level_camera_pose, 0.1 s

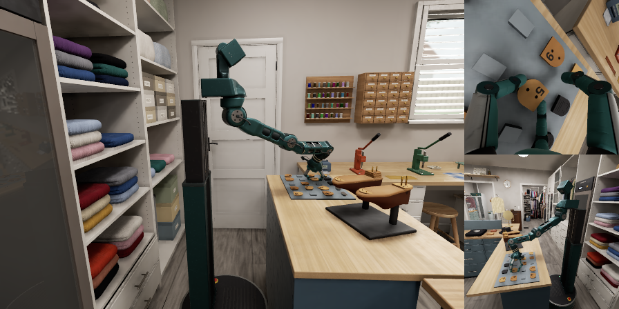R 533 476 1496, 22 83 51, 96 -28 3, 62, tips 0 -38 153, 40 23 152, -29 17 152. Base. Camera 1433, 0 21 98, 100 2 0
R633619624522583551596472503062t500500500i500500500m500500500 B500500500

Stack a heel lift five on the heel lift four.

R636612622528581551595469497048t500508498m514492495
